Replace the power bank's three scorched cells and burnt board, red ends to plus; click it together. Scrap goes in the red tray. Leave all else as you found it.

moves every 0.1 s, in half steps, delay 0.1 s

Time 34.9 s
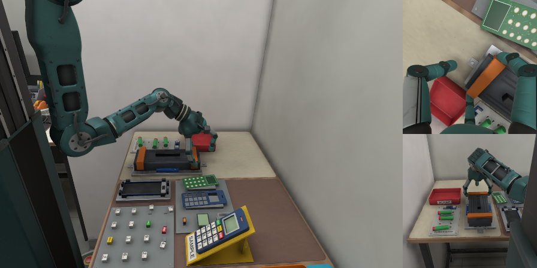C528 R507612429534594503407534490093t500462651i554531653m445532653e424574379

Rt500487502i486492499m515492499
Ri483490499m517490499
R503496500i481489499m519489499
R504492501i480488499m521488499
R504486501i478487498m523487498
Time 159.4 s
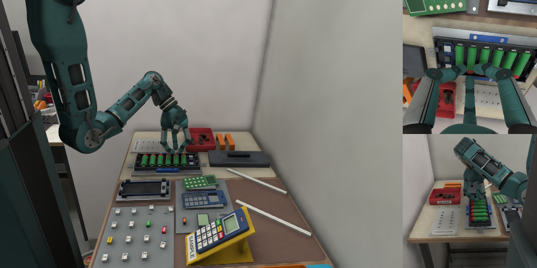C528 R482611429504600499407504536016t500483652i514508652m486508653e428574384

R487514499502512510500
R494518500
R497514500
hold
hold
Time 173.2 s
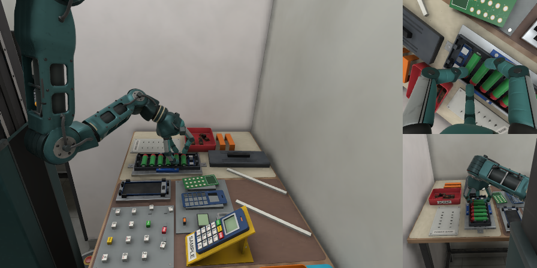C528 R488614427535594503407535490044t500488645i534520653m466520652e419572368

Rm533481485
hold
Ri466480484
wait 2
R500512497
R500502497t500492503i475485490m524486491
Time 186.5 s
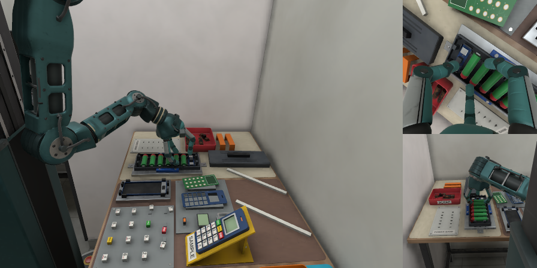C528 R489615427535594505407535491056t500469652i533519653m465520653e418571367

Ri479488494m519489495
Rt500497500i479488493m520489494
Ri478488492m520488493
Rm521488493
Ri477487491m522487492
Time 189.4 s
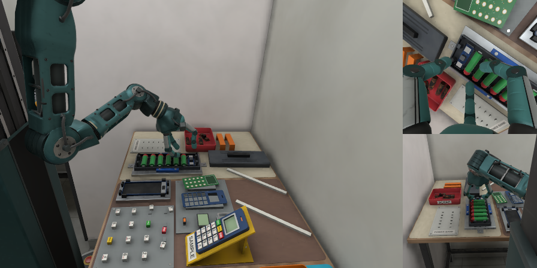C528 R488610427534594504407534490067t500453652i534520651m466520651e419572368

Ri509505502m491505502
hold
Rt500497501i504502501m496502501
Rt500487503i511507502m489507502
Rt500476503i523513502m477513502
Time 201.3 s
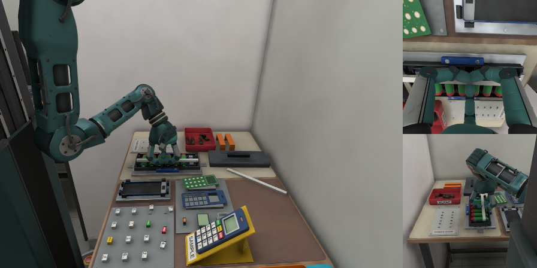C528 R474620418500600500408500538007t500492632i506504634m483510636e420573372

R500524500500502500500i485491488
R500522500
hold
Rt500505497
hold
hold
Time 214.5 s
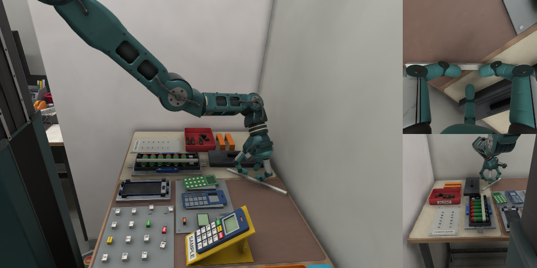C528 R551624410500600500454500589035t500474637i522513637m477513636e482552403

R497522495
R499514499
hold
hold
R499500499t500504500i497498500m502499500
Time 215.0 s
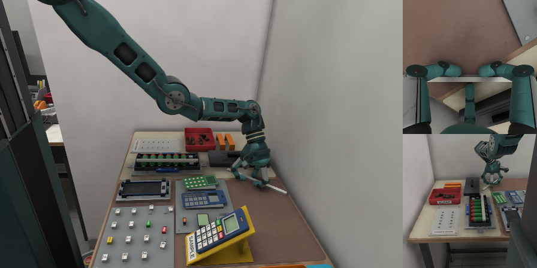C528 R550628409500600500455500589035t500474637i522513637m477513636e482552403

R497500497t500506500i495497500m504498500
hold
Rt500504500i495497500m504498500
Rt500503500i495497500m504498500
Rt500503500m504498500
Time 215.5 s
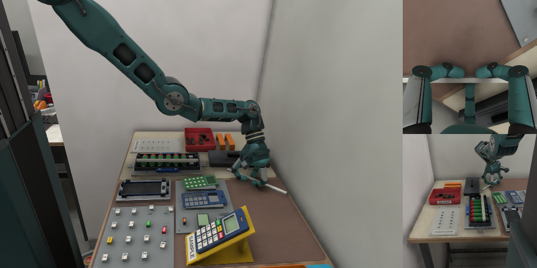C528 R550628409500600500455500589021t500481637i515509637m482510636e482552403

Rt500503500i495497500m504498500
Rt500504500i495497500m504497500
Rt500504500i498499500m501500500
Rt500504499i500500499
Rt500505499m500500499
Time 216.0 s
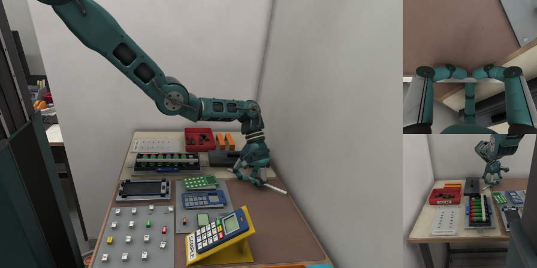C528 R550628409500600500455500589015t500486637i513507637m484509637e482552403

Rt500505499
Rt500505500
Rt500505499
Rt500505499
Rt500506499
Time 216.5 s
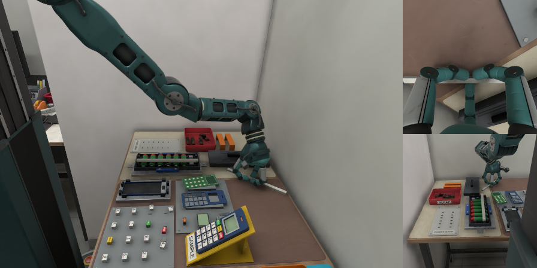C528 R550628409500600500455500589013t500490637i513507636m482510637e482552403

Rt500503498i496498498m505497497
Rt500507493i490494492m512493491
Rt500512489i484491487m519489486
Rt500513488i486492488m519489485
R500498500t500512490i488493490
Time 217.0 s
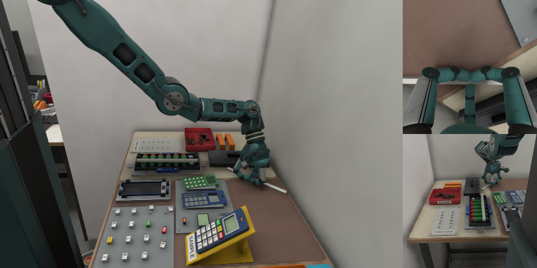C528 R550628409500600500455500589007t500493635i508505633m483510636e482552403

R501488499
R500476500t500511491m518489487
R489458503500496500500
R471450509500492500500
R441460515499484501500
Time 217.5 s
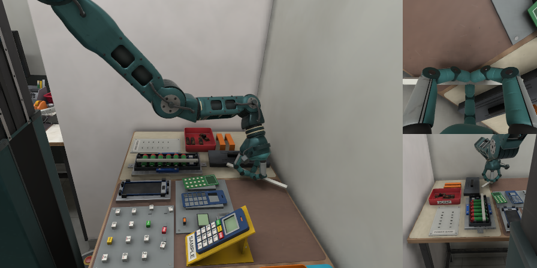C528 R546619410501600500451500587006t500493635i507504633m483510635e477556402

R415474520499478501500
R395484524500472503500
R390488528501472501500
R388490526501470501500
R390490528500470503500
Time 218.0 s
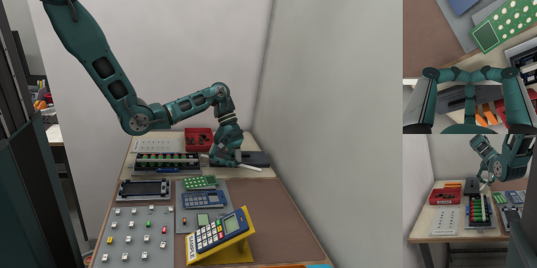C528 R522615416500600500433500574006t500493635i507504633m483510635e453569397

R390490528500470503500
R391488529500470503500
R390488528500470503500
R391488526500472503500
R392490527500472503500
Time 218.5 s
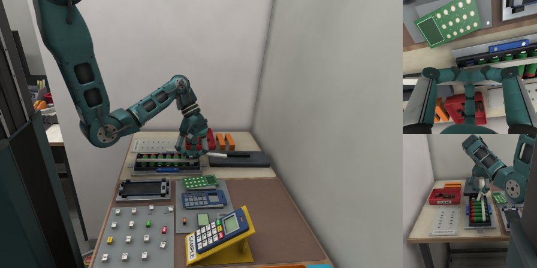C528 R493612423499600500416499554006t500493635i507504633m483510635e433574389

R398492527501472501500
R416504522501478501500
R437516516500484503500
R465528509500490503500
R488532505
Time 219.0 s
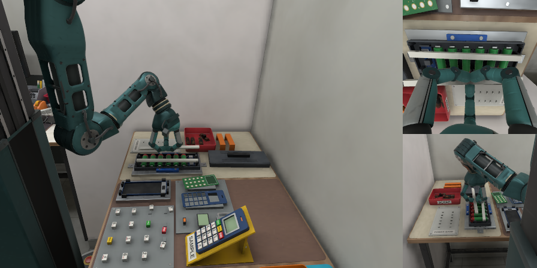C528 R474614428498600499407499538006t500494635i507504634m483510636e426574380

R499522501
hold
R500502500
hold
hold
R500502500501506499500
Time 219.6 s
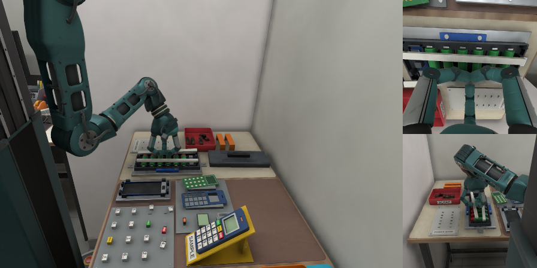C528 R473617428498600500407498538006t500494635i507504634m483510636e426574379

R499504501500512497500
R499506501500514497500
R499508501501512496500
R500512500500508497500
R500518500
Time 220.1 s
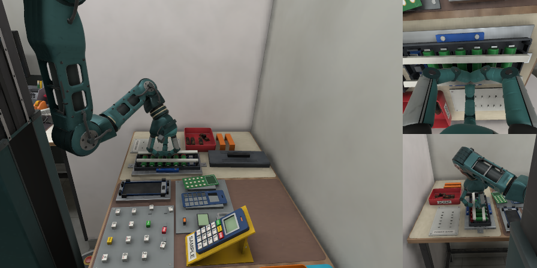C528 R473619428501600500412501547006t500494635i507504634m483510636e426574380

R500518500
R500520500
R500526500
R500530500
hold
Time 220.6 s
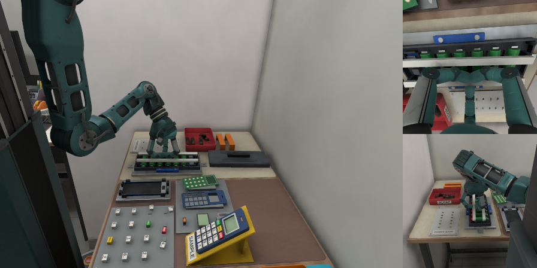C528 R473621429502600501412501547005t500494633i507504632m483510632e426574379

hold
R498520496499500501500t500509495m518490491
hold
hold
R499514499
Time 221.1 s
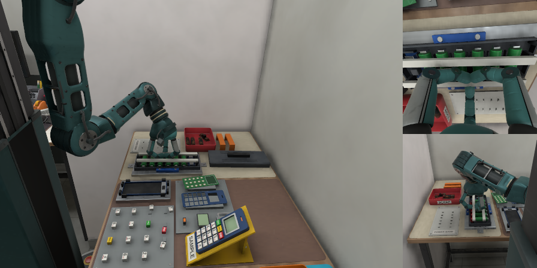C528 R473621429501600501412501547005t500495632i507504632m483510633e426574379

R499506499m518489490
R499500499
R500496497
R500496497t500509493m519489489
R499496499m519489488
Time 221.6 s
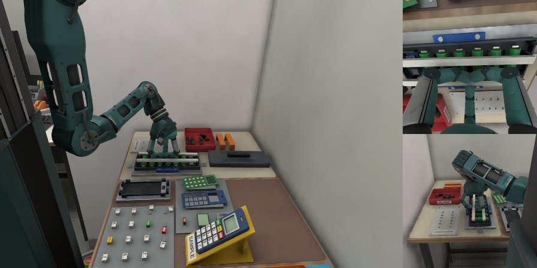C528 R473620429501600500412501547005t500495634i507504633m483510635e426574380

hold
hold
R501496501500498500500
R501490501500494500500
R501492499500488500500
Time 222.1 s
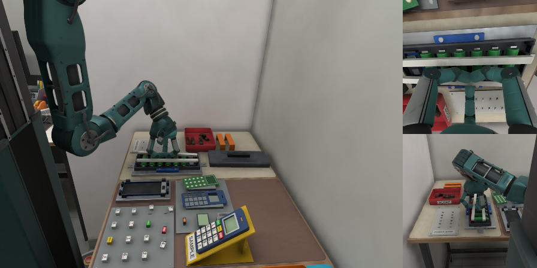C528 R473619429501600500411501545005t500495634i507504633m483510635e426574379

R501496496500486500500
R501500496500490500500
hold
R500500500
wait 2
R500502500
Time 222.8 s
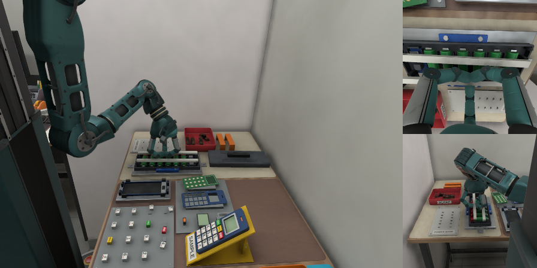C528 R474619428501600500408501539005t500495634i507504633m483510635e425574378

R500504500
R500510500
R500514500
R500516500
R500518500
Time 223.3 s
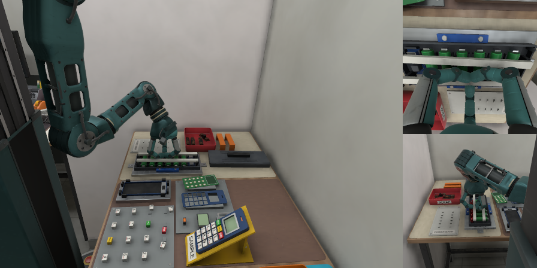C528 R473620428501600500408501539005t500495634i507504633m483510635e425574378

R501522499
R501526499
R501526499
hold
hold
R501516499
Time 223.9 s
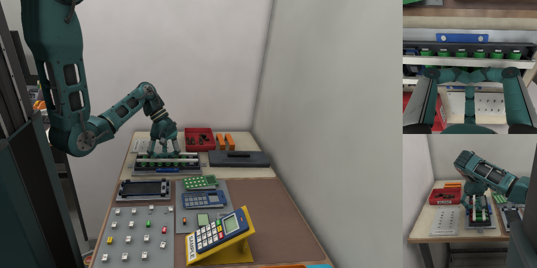C528 R473621428501600500408501540005t500495633i507504632m483510634e425574379

R501508499
R501500499
R501494499
R501494499
hold
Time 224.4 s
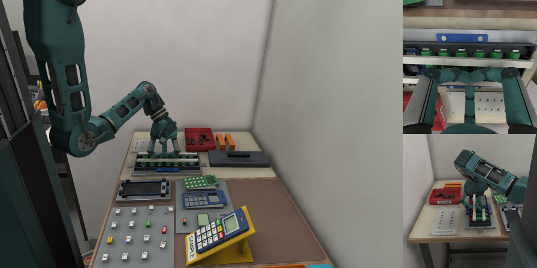C528 R473620428501600500408501540005t500495634i508504633m483510635e425574378

R500498500
hold
R500500500499498499500
R500500500494498498500
R500498500489500498500
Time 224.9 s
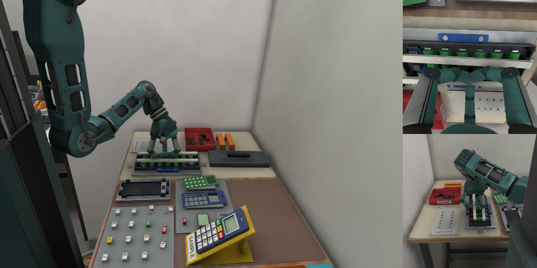C528 R474620428502600499408502538005t500495634i508504633m483510635e425574378

R500498500484500499500
R500498500483500501500
R500504500489500501500
R500510500
R499514499499498499500
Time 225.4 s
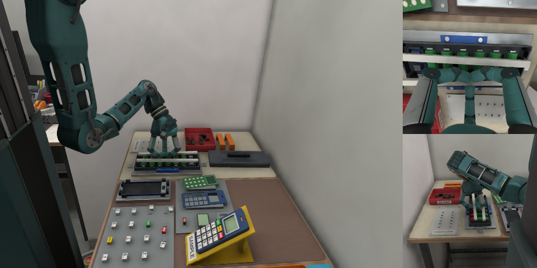C528 R474620428502599488408506538005t500495634i507504634m483510634e428574382

R501514499
R501518499
R500522497
R500522497
hold
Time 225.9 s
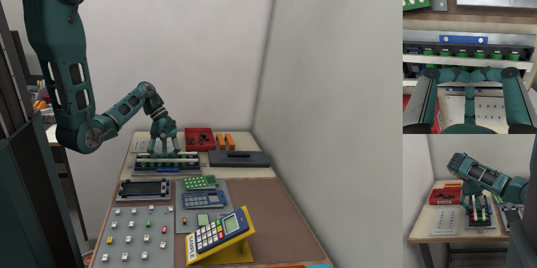C528 R474621428503599489408507538005t500495633i507504633m484509633e428574382

hold
R500514497
R501510499
R501504499499500501500
R500500500
R500496500
R500496500
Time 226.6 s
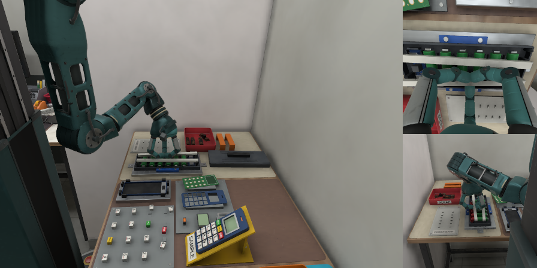C528 R473620428502599489408506538005t500494633i507504633m484509633e428574382

R500496500
hold
hold
hold
R500498500500502500500
R500496500499504499500
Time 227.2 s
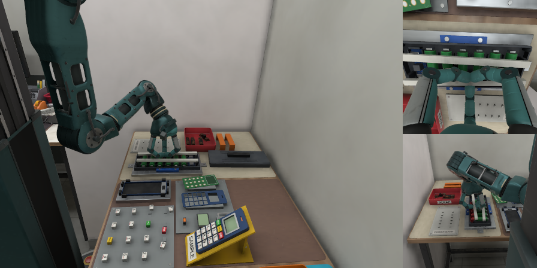C528 R474620428502599488408506538005t500495634i507504634m484509634e428574382

R499496501500508497500
R499500504500510497500
R500500503
hold
hold
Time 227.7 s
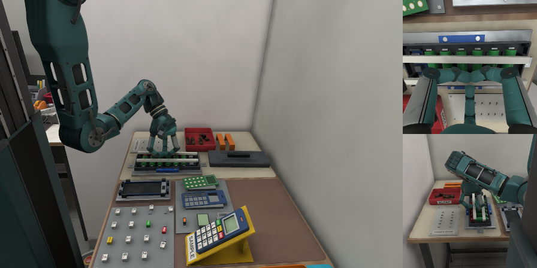C528 R473619428503599488410508543005t500495634i507504633m484510635e428574384

R500504500501502499500t500505497i494496495m510494494
R500506500501502496500t500499500i499500500m501500500
Ri501500500m500500501
Rt500499499i501501499m499500500
Rt500498499i502501499m499500500
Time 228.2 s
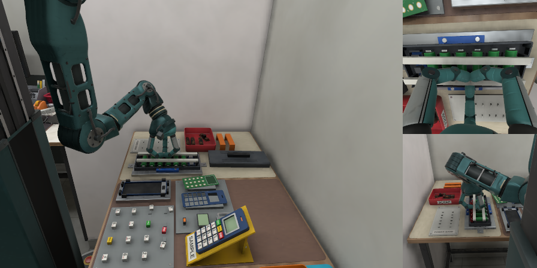C528 R473620428505599489411509544009t500493635i508505634m482511636e428574383

Rt500498499i502501499m499501499
Rt500486500i510506501m493504500
Rt500482502i512507502m490506500
R500494500t500482502i510506502m492505501
R500486500503500500500t500494502i505503502m498501501
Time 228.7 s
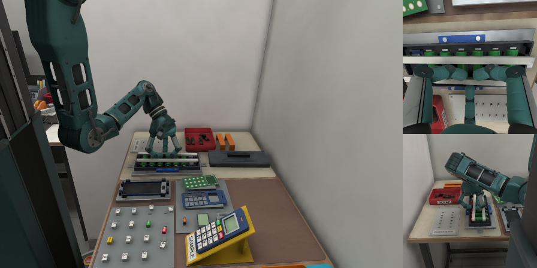C528 R473620428505599489411510544031t500478635i518510635m475515635e428574383

R500478500510496504500t500501501m502499501
R500474500515494508500m504498501
R500476500515496508500m504497500
R500482497512496505500m504497500
hold
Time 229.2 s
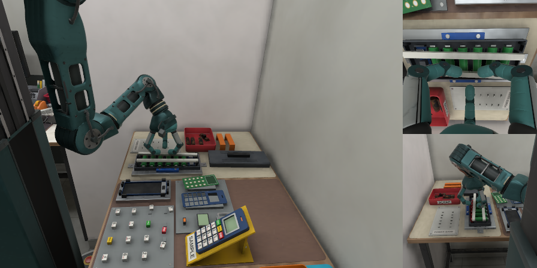C528 R473614429501600498409502542033t500476637i521512636m477514637e427574380

R500498500
hold
hold
R501502501501500501500t500498500i502501500m498501500
R501506501
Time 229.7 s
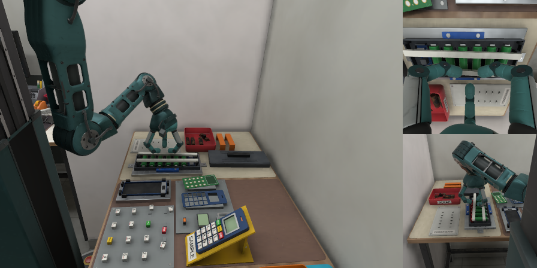C528 R473613429500600500409501541031t500476637i521512636m479512636e426574380

R500520500t500498500
R500532500
R500532500
R500520500
R500510500
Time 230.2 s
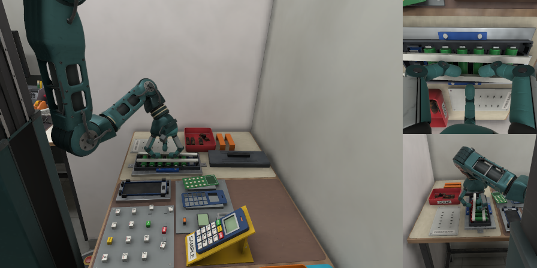C528 R474619429500600500409500541035t500474637i522513636m477513637e426574379

hold
hold
R500504497t500506500i496498501m504497500
R500504494
hold
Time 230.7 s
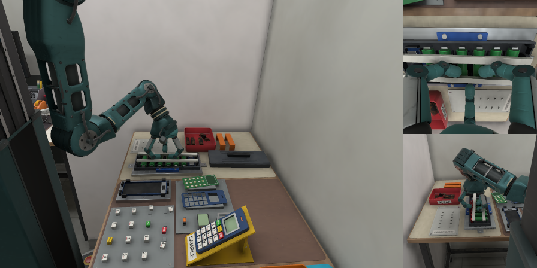C528 R473619429500600500409500541030t500478637i522512637m479512637e426574379

Rt500503500i496497500m505497500
Rt500503500i495497500
Rm504497500
R504506498t500503500m500500499
Rt500504500i495497499m499501500
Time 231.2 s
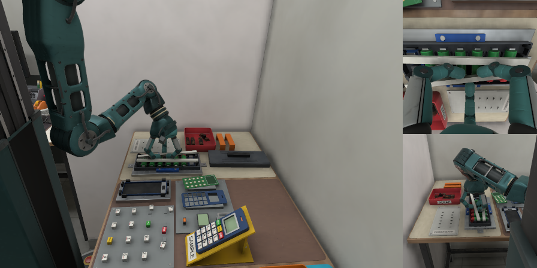C528 R473619428499600500409499541022t500482637i520511637m484509637e426574379

hold
Rt500504500
Rt500504500i495497499
Rt500504500i495497499
Rt500504500
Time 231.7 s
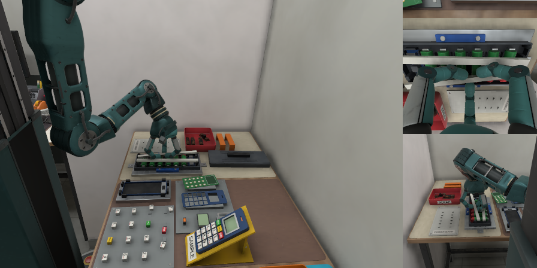C528 R473619428499600500409499541018t500488637i518510637m483510637e426574379

Rt500504500i495497499
Rt500499500
Ri495497500
hold
Ri496497500
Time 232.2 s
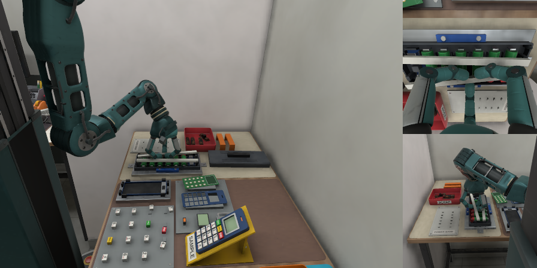C528 R473619428499600500409499541016t500489637i514508637m482510637e426574379

Ri495497500
hold
Ri495497500
Ri495497500
hold
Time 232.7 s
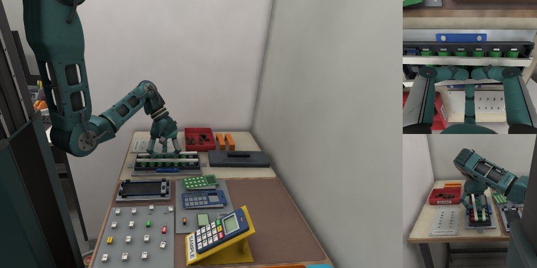C528 R473620428500600500409500541012t500488637i509505638m482510637e426574379

Ri495497499
Rt500504497i494497495m506497496
Rt500509493i488493489m513493491
Rt500513490i483490483m519489486
Rm518489486
Rt500508494i486492488m516491489
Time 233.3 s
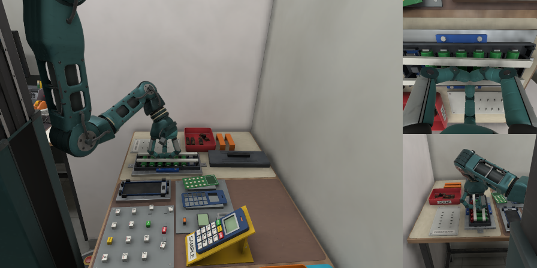C528 R473620428500600500409500541005t500493634i506503635m484509635e425574378

Rt500503498i494497496m507496496
R500502500t500499500i500500501m500500501
Rt500498500i501501500m499501500
Rt500498500i502501500m499501500
R501500501t500497499i502501499m498501499
Rt500494501i505503500m497502500
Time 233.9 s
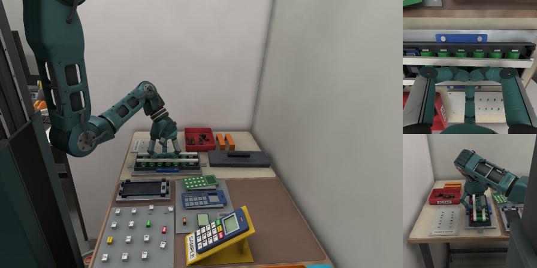C528 R473620428500600501409500541010t500490634i507504635m481511636e425574379

R500498503t500486501i514508500m491505500
R499496501t500486502i516509501
R499492501t500492501i516509501m496503500
R500488500t500498501i513507502m500500501
R506482502i505503501m503498501
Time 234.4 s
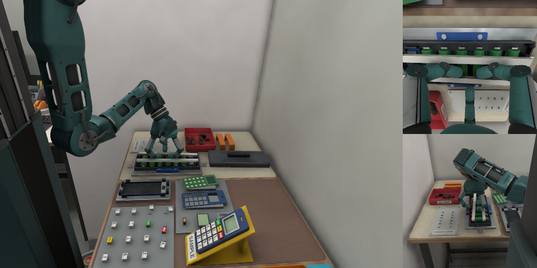C528 R473618429500600500409500541039t500476636i525514636m474515636e426574379

R512478505i497498501m504498501
R515480508i494497500m504497500
R515486508m504498500
R510494506
hold
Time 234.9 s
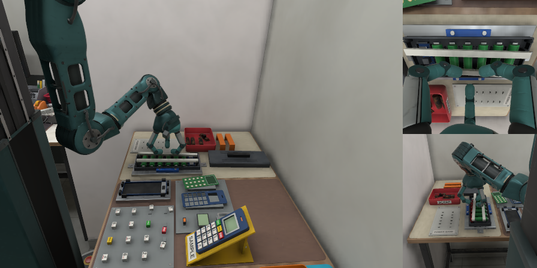C528 R476614430500600501409500541032t500476636i522512636m479512637e428574383

hold
R500500500500502500500i499499500m502499500
R500502500t500503500i496498500m505497500
R500504500500502500500
R500504500500502500500t500504500i496498500m505497500
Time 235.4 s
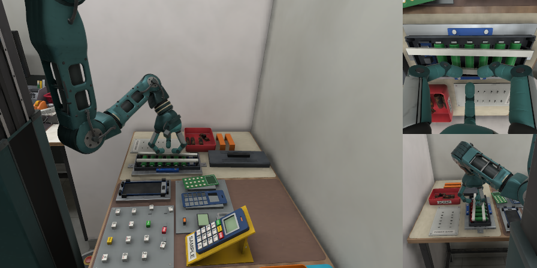C528 R477615430500600500409500542025t500478636i519511636m483510637e428574383

R500504500500504500500t500504500i496498500m505497500
R500504500t500504500i496498500m505497500
R500504500500504500500t500504500i496498500m505497500
R500504500t500504500i496498500m505497500
R501504501500504500500t500504500i496498500m505497499
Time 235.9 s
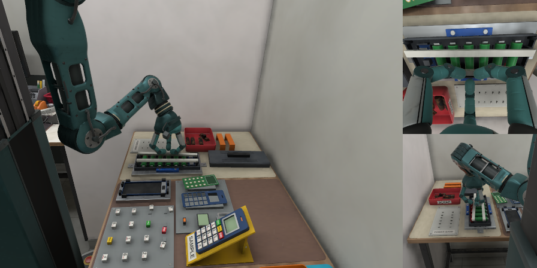C528 R477616430500600500411500545012t500484637i513508636m490506637e428574383

Rt500504500i496498500m505497499
R500502500500504500500t500505500i496498500m505497500
R500502500t500505500i496498500
R499502501t500505500i496498500
Rt500505500i496497500
